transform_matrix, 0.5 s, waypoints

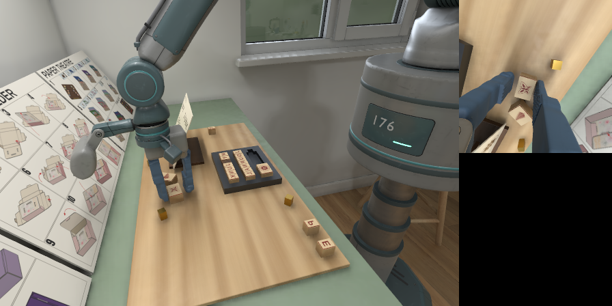R 672 -199 32, 0 0 -100, 99 -14 0, 40. Base. Camera 768 242 381, -44 -74 -51, -84 53 -4
matrix: 0.145 0.989 -0.002 0.672 0.989 -0.145 0.002 -0.199 0.002 -0.002 -1.000 0.032; gripper: 0.040
base: 0.000 0.000 0.000

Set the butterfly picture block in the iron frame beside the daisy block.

matrix: 0.153 0.988 0.001 0.669 0.988 -0.153 0.001 -0.199 0.001 0.001 -1.000 0.029; gripper: 0.020
base: 0.000 0.001 0.000
